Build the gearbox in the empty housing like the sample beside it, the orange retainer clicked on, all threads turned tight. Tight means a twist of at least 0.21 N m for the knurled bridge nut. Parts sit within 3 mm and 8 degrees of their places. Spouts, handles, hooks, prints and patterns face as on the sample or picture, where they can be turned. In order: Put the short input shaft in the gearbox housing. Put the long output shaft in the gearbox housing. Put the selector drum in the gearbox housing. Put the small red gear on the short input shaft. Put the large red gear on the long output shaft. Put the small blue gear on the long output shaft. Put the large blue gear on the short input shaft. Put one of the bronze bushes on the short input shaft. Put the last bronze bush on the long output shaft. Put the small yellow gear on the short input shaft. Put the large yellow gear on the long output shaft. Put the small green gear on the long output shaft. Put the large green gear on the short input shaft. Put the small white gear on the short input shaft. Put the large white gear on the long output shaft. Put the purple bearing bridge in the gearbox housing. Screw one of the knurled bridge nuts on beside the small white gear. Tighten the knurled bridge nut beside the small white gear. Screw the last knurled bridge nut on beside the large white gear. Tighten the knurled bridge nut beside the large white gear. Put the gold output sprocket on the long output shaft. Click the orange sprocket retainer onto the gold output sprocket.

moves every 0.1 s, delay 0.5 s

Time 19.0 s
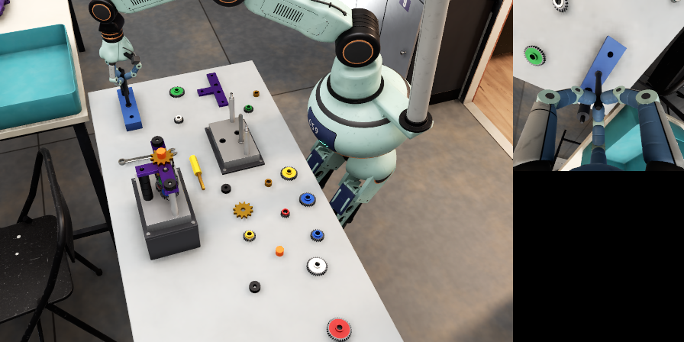C548 R400755569500600500405500469009t500488633i510506634m489506634e483668559

hold
R500489500t500505497i491496494m509495494
R501479500
R503476499
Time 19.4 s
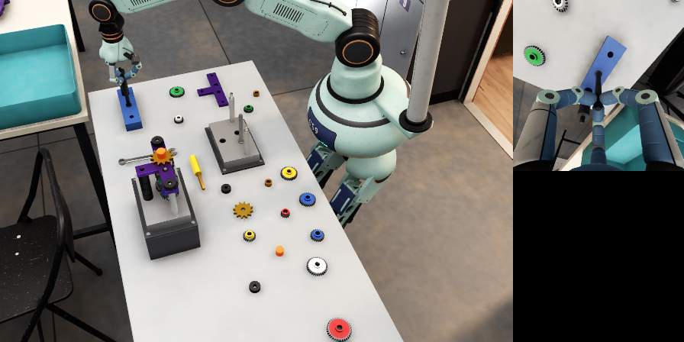C548 R400756569500600500405500469007t500488632i510505632m490506632e483668559

R509479497t500506496i491495493m510494493
R522483492i490494492m511494492
R535487487t500508495i488494491m512493491
R544489484t500508494i488494490m512493490
R549491483
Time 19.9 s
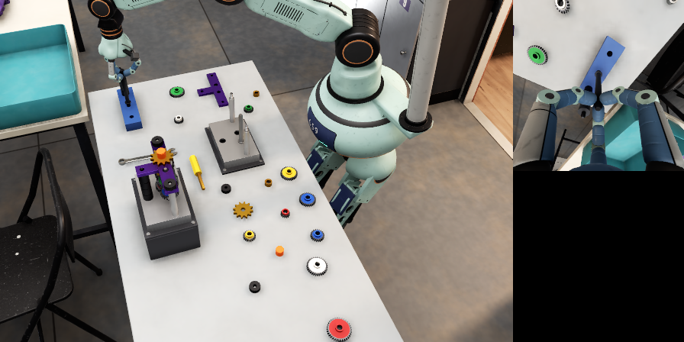C548 R400750569500600500405500469007t500488632i510505632m490506632e484665559

R549494482
R549495482
R549496482
R550497482
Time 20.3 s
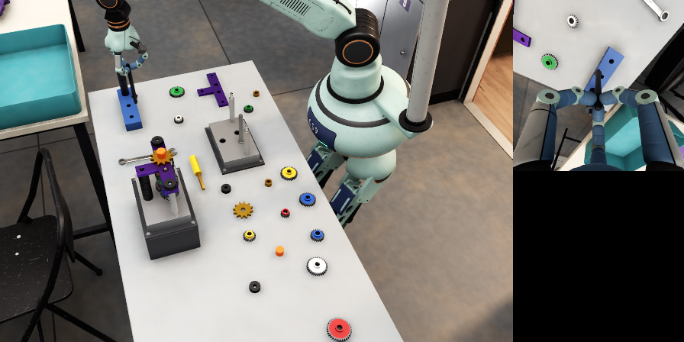C548 R411744565500600500405500469007t500488632i510505632m490506632e495649555

R549498483
R549498483
R549499482
R550500482
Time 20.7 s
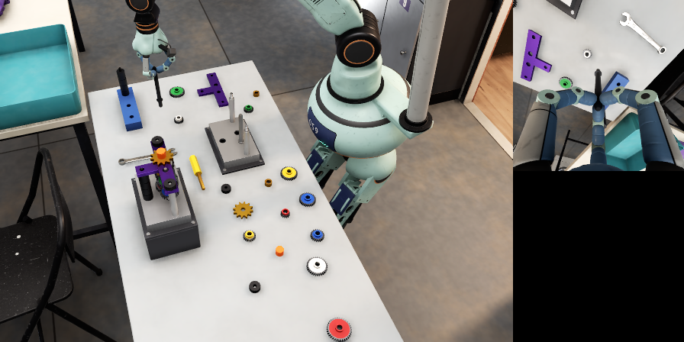C548 R435741555499600500405499469007t500488631i510505632m490506632e511633550

R550501482
R549502482
R546504483
R541507485
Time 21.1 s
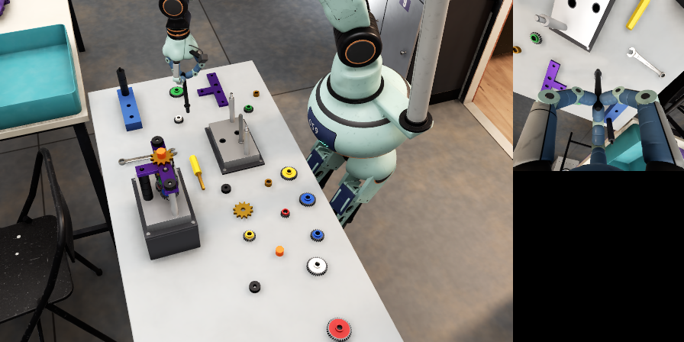C548 R454740549499600500405500469007t500488631i510505632m490506632e526624547

R530510489
R515510494
R505506498
hold
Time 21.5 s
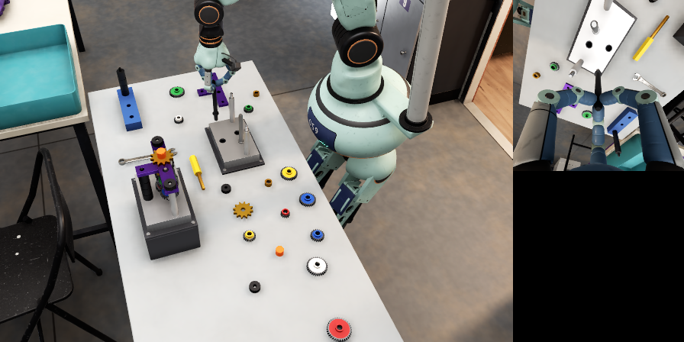C548 R475741541499600501405500469007t500488631i510505632m490506632e541618546

hold
hold
R499503500
R497507500
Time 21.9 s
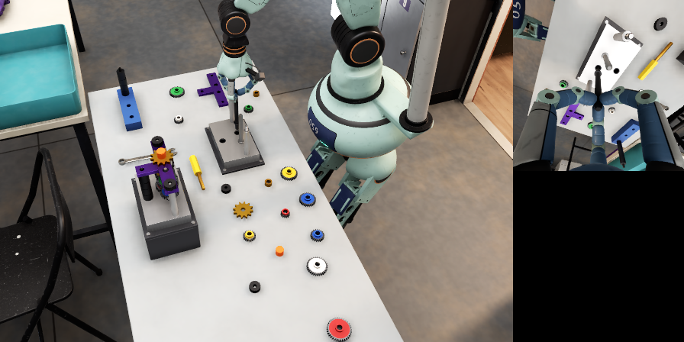C548 R486745536500600500405500469007t500488631i510505632m490506632e544617546

R498509501
R499508501
R500508500
R500510500
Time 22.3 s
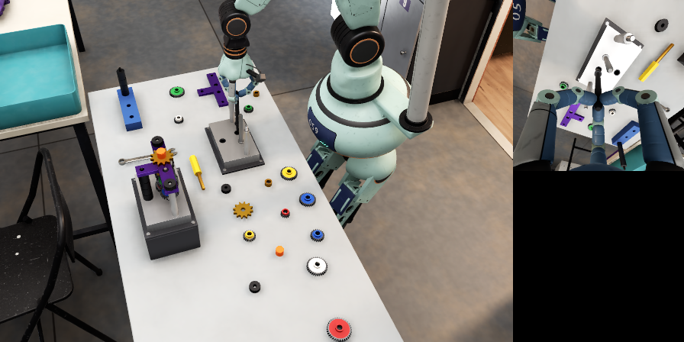C548 R486745536500600500405500469007t500488631i510505632m490506632e544617546

R500511500
R500511500t500506496i490495493m510494492
R500507500t500502499i497498498m504498498
R500502500t500499500i501500500m499500500
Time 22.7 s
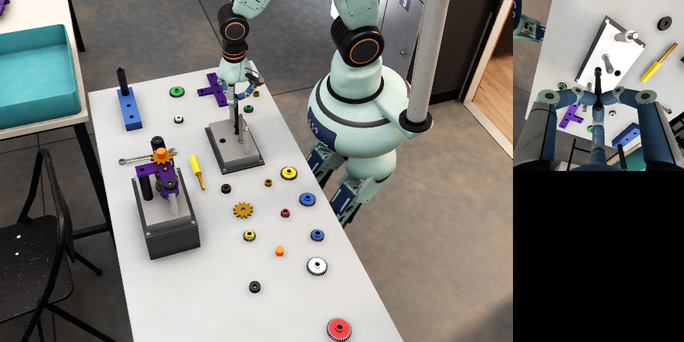C548 R485749537500600500405500469007t500488631i510505632m490506632e540619545

R500500500t500497500i503502500m497502500
Rt500497500
hold
Ri502501500
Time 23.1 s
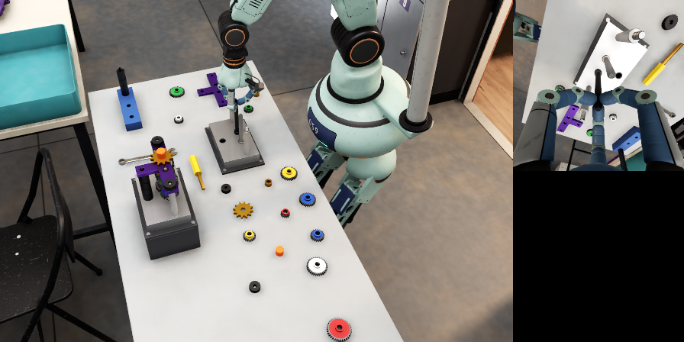C548 R485754537500600500405500469007t500488631i510505632m490505632e536620544

hold
hold
R500489500
R500479500
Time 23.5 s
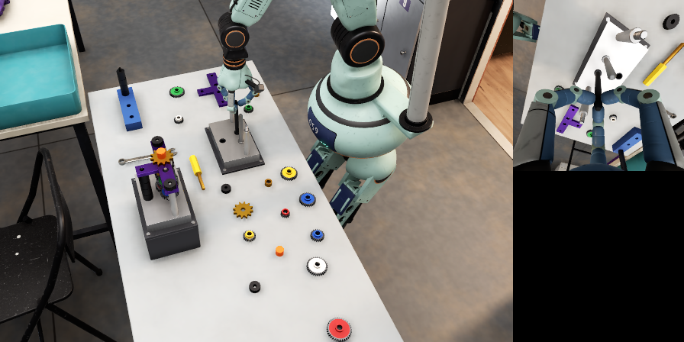C548 R485754537500600500405500469013t500485632i512507632m487507632e536620544

R501476500
R500480500
R500488500
hold
R500500500t500499501m499501500
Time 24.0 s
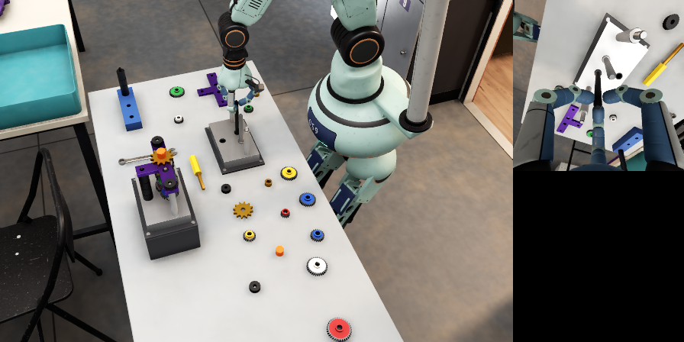C548 R485750537500600500405500469015t500485632i514507632m487507632e540618545

Ri500501500
hold
hold
B500495500
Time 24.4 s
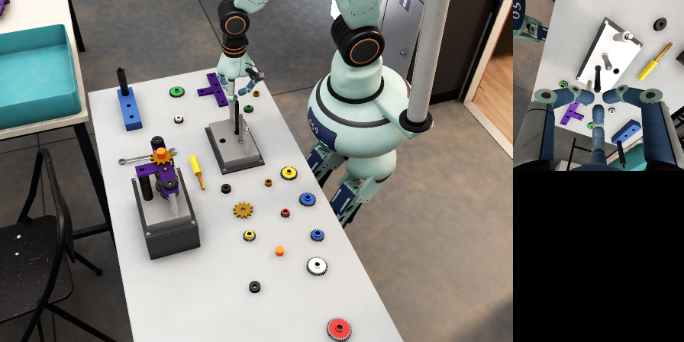C548 R486743537500600500405500469015t500485632i514507632m487507632e545617546

B501486500
B502479500
B502477500
B502480500
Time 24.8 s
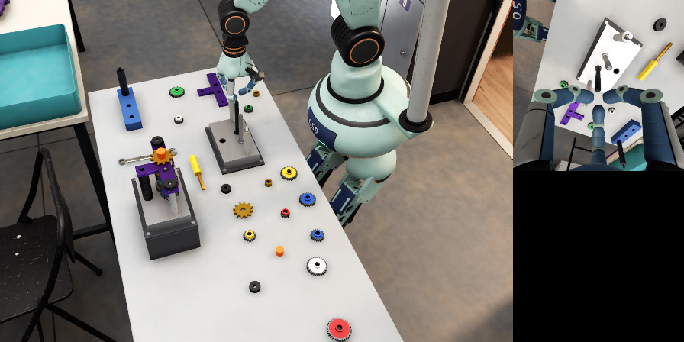C548 R486744537500600500405500469016t500484633i514508632m486508632e545617546

B501488500
hold
hold
R501500499500500501500
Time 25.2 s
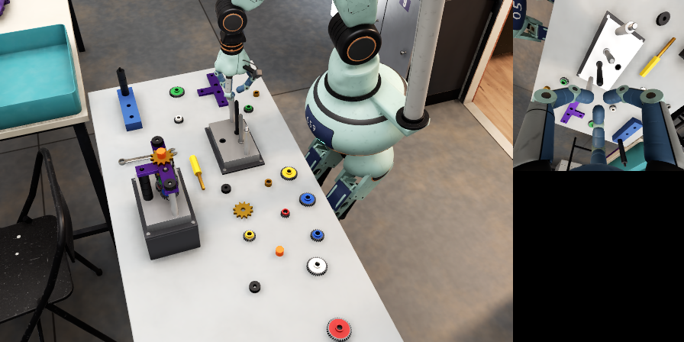C548 R482744542500600500405500469016t500484633i514508632m486508632e541617552

hold
hold
hold
hold
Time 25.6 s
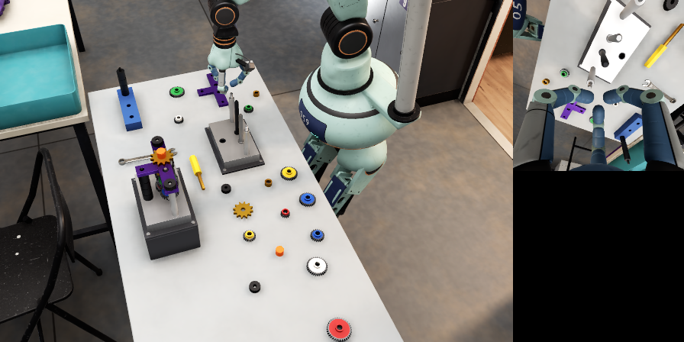C548 R479744546500600500405500469016t500484633i514508632m486508632e539617555

R499492501t500494500i506503500m495503500
R495485502t500490500i509505500m491505500
R483485507
R469489513
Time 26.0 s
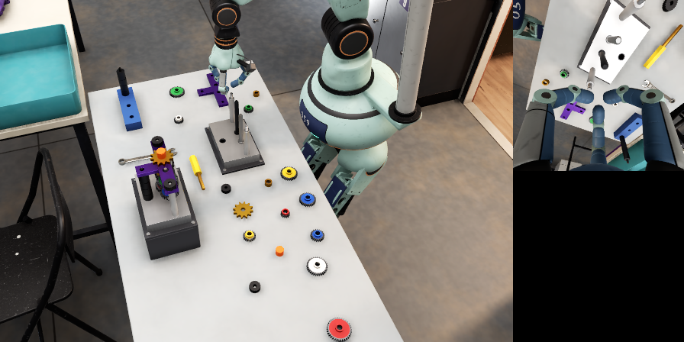C548 R480744546500600500405500469016t500484633i514508632m486508632e539617555

R457493518t500498500
R451495521
R449497522
R449499522
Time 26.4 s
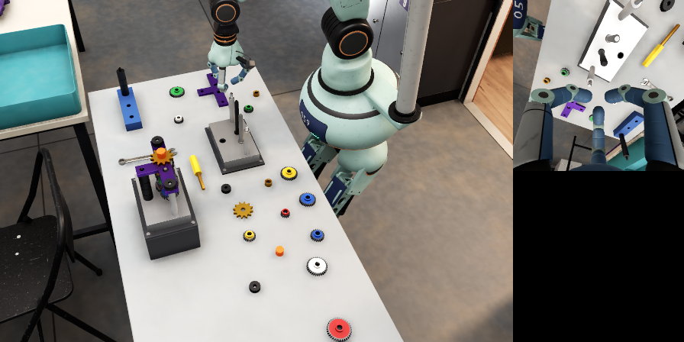C548 R476739547499600500405499469032t500476633i520512632m479512632e540617555

R449500522
R449501522
R448502522
R448503522
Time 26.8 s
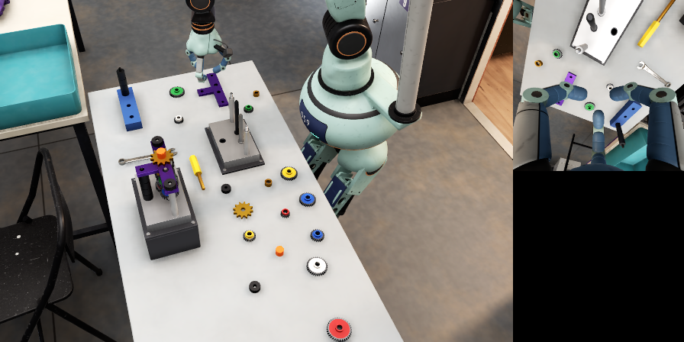C548 R459736555500600500405500469037t500474633i522513632m477513632e526621556

R449504521
R449504521
R449505521
R450507521
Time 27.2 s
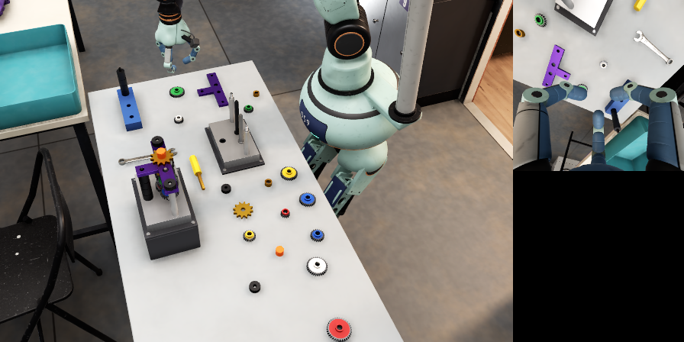C548 R437737565500600500405500469037t500474633i523513632m477513632e509630560

R453510520
R460512517
R474513511
R488514504
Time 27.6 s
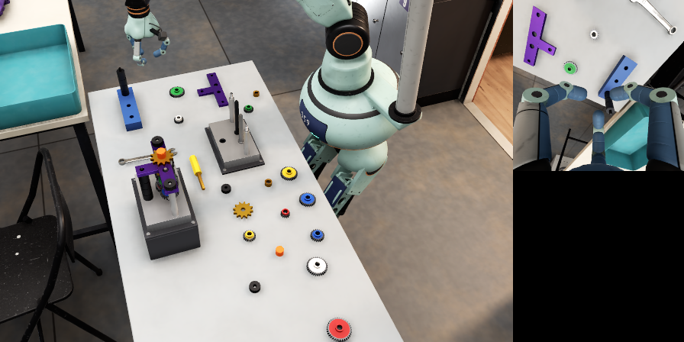C548 R415738574500600500405500469037t500474633i523513632m477513632e493644565

R496508500
hold
R500500500
hold
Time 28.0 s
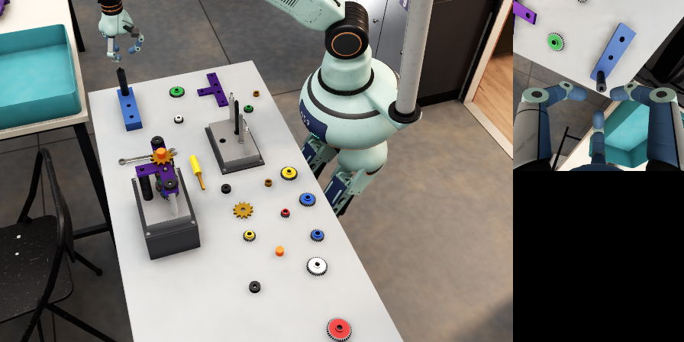C548 R396743583500600500405500469037t500474633i523513632m477513632e480663570

R500501500
R500511500
R501522500
R500529500
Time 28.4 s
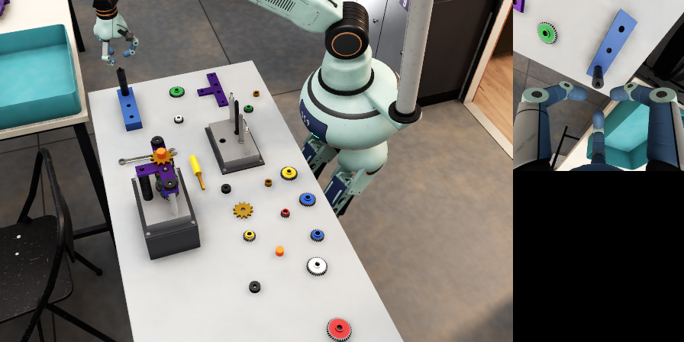C548 R395746583500600500405500469037t500474633i523513632m477513632e479664570

R500532500
R500530500
R500523500
R500512500
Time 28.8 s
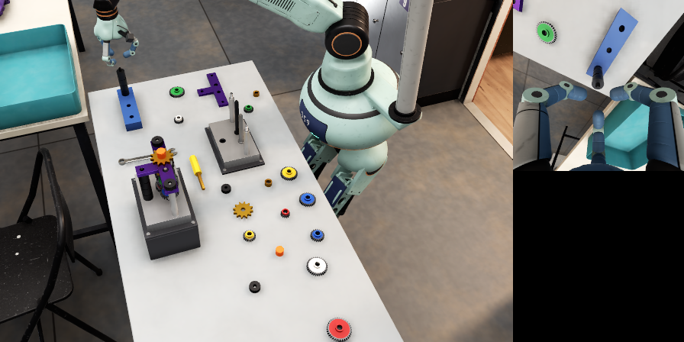C548 R395749583499600500405499469037t500474633i523513632m477513632e479665570

hold
R500500500
Rt500506500i496497500m504498500
hold
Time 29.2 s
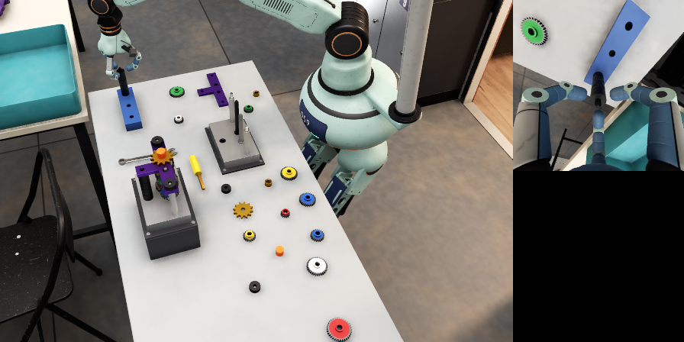C548 R395762583500600500405500469037t500474633i523513632m477513632e476670570

Rt500506500m504498500
Rt500504500i496498500m504498500
Ri496498500m504498500
Rt500503500i496498500m504497500
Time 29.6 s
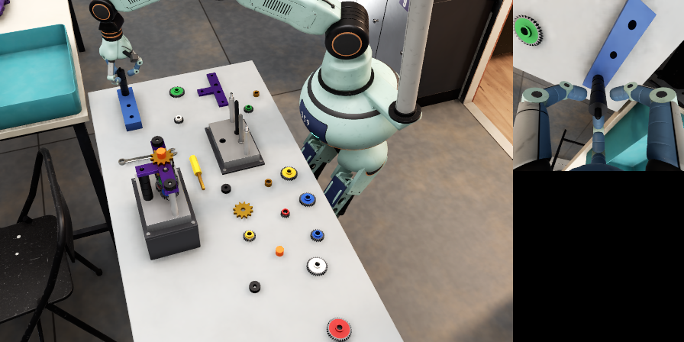C548 R395764583499600500405499469036t500475633i522513632m477513632e476671570

Rt500498500i496498500m499500500
Rt500500499i499500499m501499499
Rt500504497i495497496m506496496
Rt500508496i491495494m510494494
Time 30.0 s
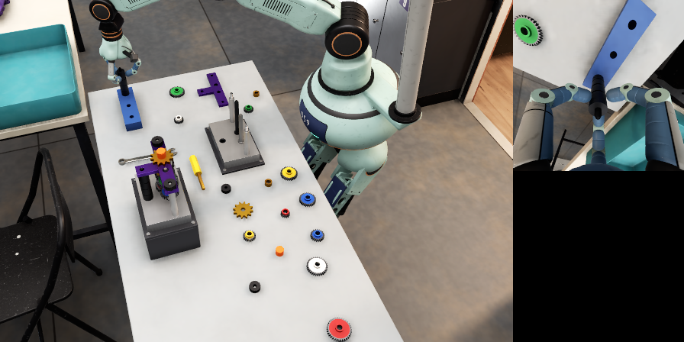C548 R395764583499600500405499469024t500481633i517510632m482511633e476670570

Rt500507496i491495494m510494494
hold
Ri492496495
hold
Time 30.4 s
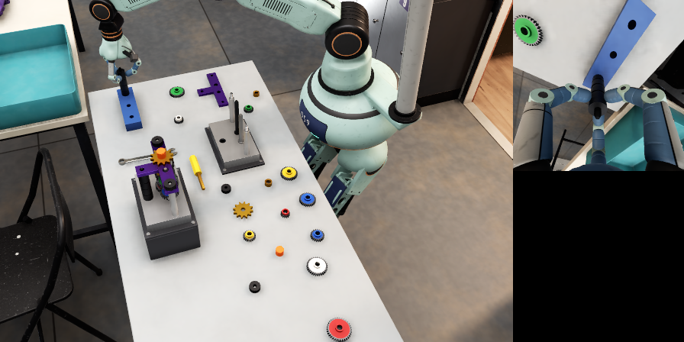C548 R395764583499600500405499469022t500481632i515509632m483510632e476671570

hold
R500488500
R501478500
R504476497
R509479494m510494494
R521482485t500507496i490495494m511494493
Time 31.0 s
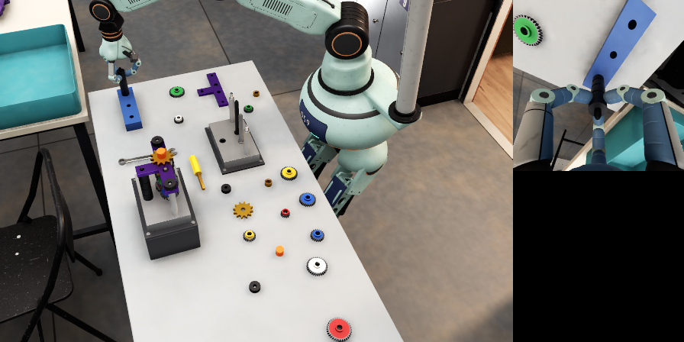C548 R395764583499600500405499469020t500482632i514508631m484509632e476671570

R534486477t500508495i489494493m512493492
R543489472i488494492m513492491
R545491470500500499500
R545494470
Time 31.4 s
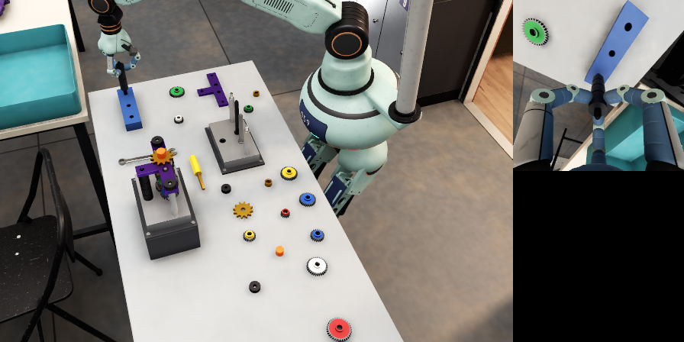C548 R396756582499600500405499469020t500482632i514508631m484509632e479664569

R545495469
R545496470
R546496470
R545497470
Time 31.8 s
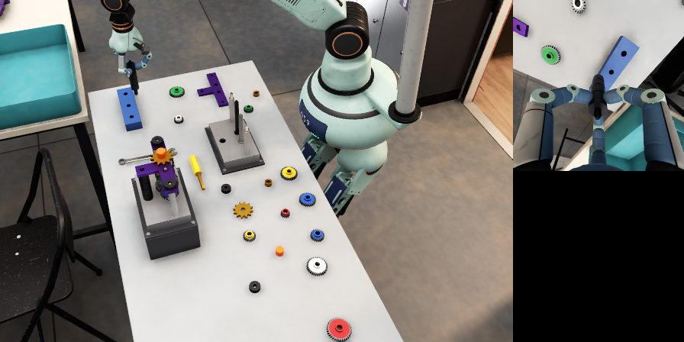C548 R413750570499600500405499469019t500482632i514508632m484509632e491647563

R545498469
R545499469
R545499469
R545500470
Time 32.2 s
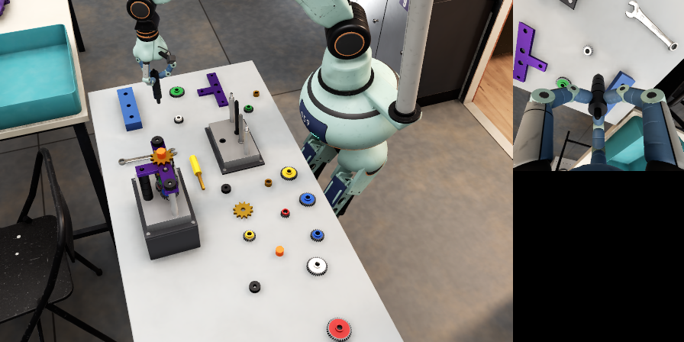C548 R433749557499600500405499469019t500482632i514508632m484509632e504634556

R544502470
R543505471
R539507474
R527508482
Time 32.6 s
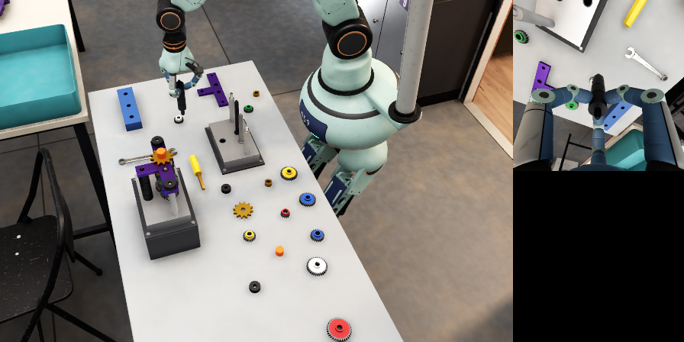C548 R450748545499600500405500469019t500482632i514508632m484509632e517626551

R515509489
R506507495
hold
hold
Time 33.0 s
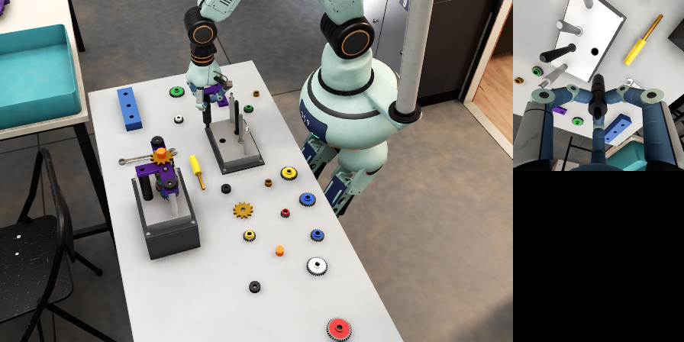C548 R469750532499600501405500469019t500482632i514508632m484509632e527622548

hold
R500503501
R501507501
R501508501
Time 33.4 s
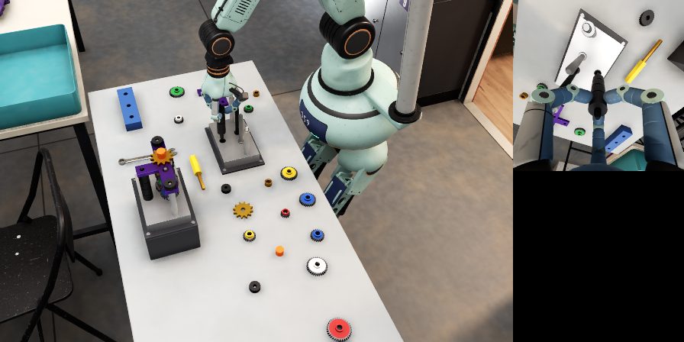C548 R475753527500600500405500469019t500482632i514508631m484509632e527622547

R501508501
R500508500
R500509500
R500511500
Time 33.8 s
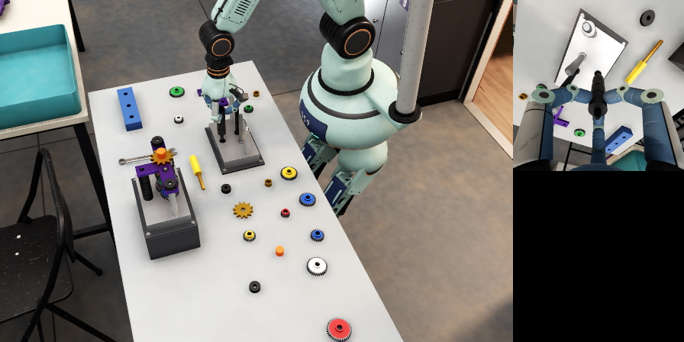C548 R475755528500600500405500469019t500482632i514508631m484509632e526623547

R500512500t500507496i491496495m510494494
R500508500t500502498i497498498m504498498
Rt500499500i501500500m499500500
Rt500496500i503502500m497501500
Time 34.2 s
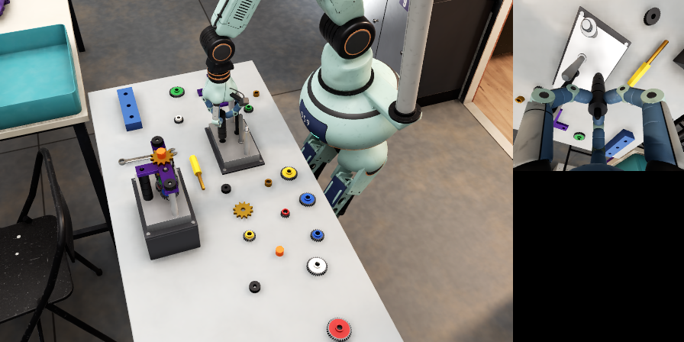C548 R476759528500600500405500469019t500482632i514508631m484509632e523624546

Rt500496500i503502500m497502500
hold
Rt500499500m499501500
Ri502501500
